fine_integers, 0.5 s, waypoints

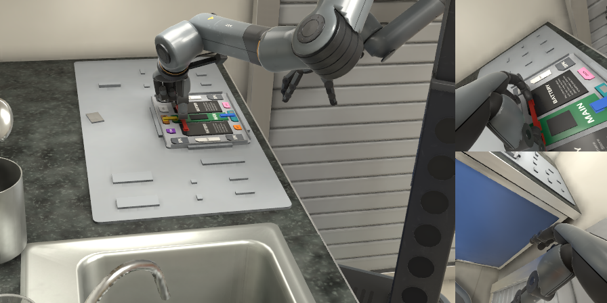R 231 -139 767, 0 0 -100, 98 17 0, 96, tips 17 -13 122, 29 106 123, 6 107 125, -18 107 121. L 449 200 834, -7 -4 -100, -61 79 1, 29, tips 17 -15 108, 27 -78 109, 6 -45 64, -13 -42 57. Camera -101 1579 1546, 26 -84 -48, -94 -32 5
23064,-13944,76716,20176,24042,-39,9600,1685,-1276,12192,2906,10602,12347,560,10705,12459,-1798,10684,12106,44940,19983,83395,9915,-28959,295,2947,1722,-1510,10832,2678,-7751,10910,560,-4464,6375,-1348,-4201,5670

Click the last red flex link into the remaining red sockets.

23065,-13889,76718,20170,24046,-42,9600,1682,-1267,12195,2905,10594,12350,560,10697,12462,-1797,10676,12109,44940,19951,82813,9968,-28967,282,1400,1817,-3115,10515,2580,-6065,10386,560,-4473,6377,-1327,-4126,5721
